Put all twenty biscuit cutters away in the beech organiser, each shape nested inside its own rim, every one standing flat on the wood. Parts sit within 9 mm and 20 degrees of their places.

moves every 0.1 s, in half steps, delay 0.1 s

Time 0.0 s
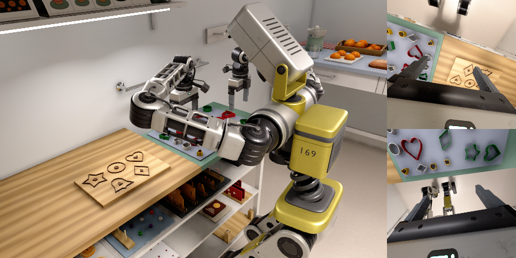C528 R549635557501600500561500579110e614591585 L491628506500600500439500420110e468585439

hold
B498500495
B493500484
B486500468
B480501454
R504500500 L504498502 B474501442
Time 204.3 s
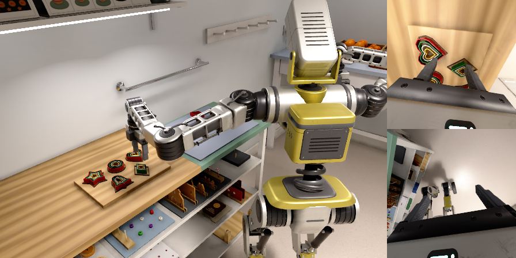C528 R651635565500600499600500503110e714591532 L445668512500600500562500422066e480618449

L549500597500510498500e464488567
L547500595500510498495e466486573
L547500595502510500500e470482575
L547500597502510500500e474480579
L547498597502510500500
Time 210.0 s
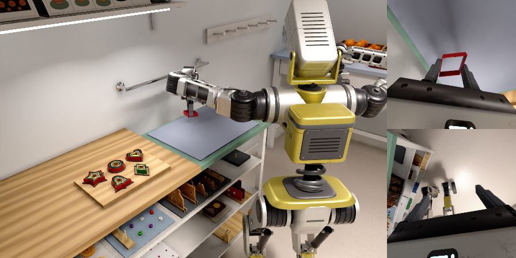C528 R651635565500600499600500503110e714591532 L492667604499600500518500402047e482600534

L457502401498508500500
L457500403500508500500
L457500403498508500500
L457500401498508500500
L457500403498508500500
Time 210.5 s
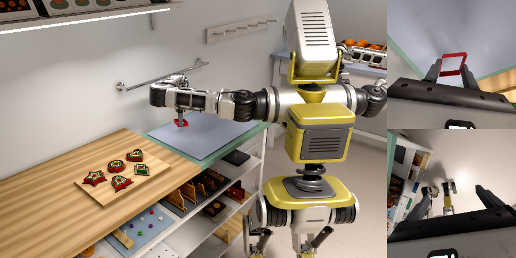C528 R651635565500600499600500503110e714591532 L481667578500600500511500401047e469603507

L457500403500508500500
L457500403498508500500
L457500403498506500500e509532402
L457502403498506500500e517536402
L459502403500508500500
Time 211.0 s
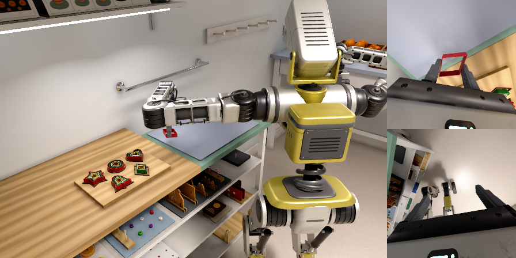C528 R651635565500600499600500503110e714591532 L469667551500600500503500400047e468610479

L459500403498508500500
L457500403498508500500
L457500405500508500500e538522423
L457500403498508500500e540518429
L457500405498508500500e540512437
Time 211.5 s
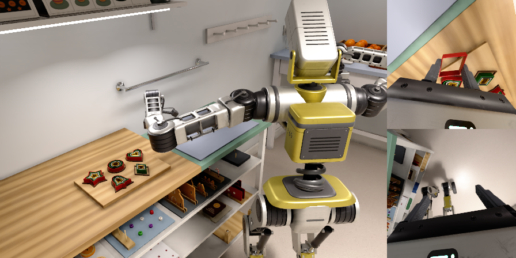C528 R651635565500600499600500503110e714591532 L458667525500600500496500400047e476618455

L460500409498508500500e539504445
L466502419500506500500e535502455
L470504433500506502500e529502465
L477506451500506502500
L485508466498506500500
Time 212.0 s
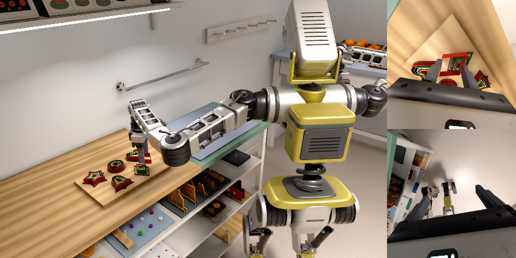C528 R651635565500600499600500503110e714591532 L448667502500600500489500401047e486619441

L492510482
L496510494
L500506498
hold
hold
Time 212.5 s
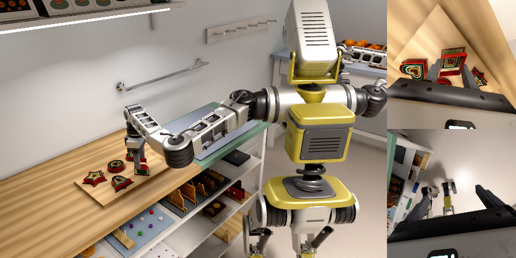C528 R651635565500600499600500503110e714591532 L445670497500600499486499401047e488619439

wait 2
L500504502502500500500
L500508502
L500516502
L500522500
L500522500
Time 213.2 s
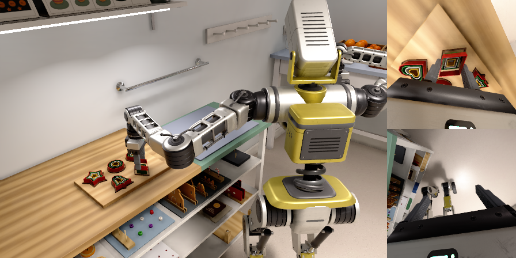C528 R651635565500600499600500503110e714591532 L446671497500600500486500401047e488620439

L500520500e502508500
L500516500e502508500
L500510500e500506502
L500504500
hold
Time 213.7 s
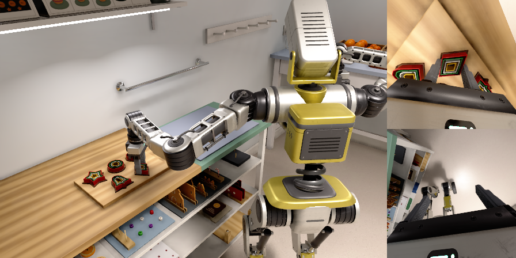C528 R651635565500600499600500503110e714591532 L446676497500600500486500401047e488621439

hold
L500500500500500500510
L500500500500500500509
hold
hold
L500496500
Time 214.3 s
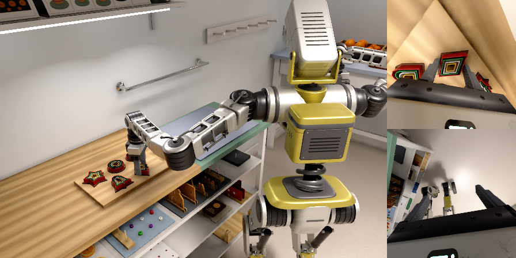C528 R651635565500600499600500503110e714591532 L446676497500600500486500401056e488621439

L500488500
L500476500
L500468500
L494468496500496500500
L484474488500492500500
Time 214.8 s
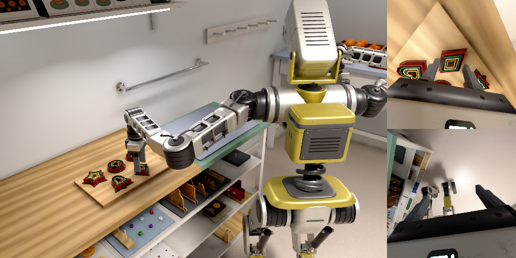C528 R651635565500600499600500503110e714591532 L445672497500600500486500401056e488620439

L469474477500486500540e498500502
L457466467500482500540e494498506
L447456459500480500535e490472504
L441450454500478500500e488456504
L437446452500478500500
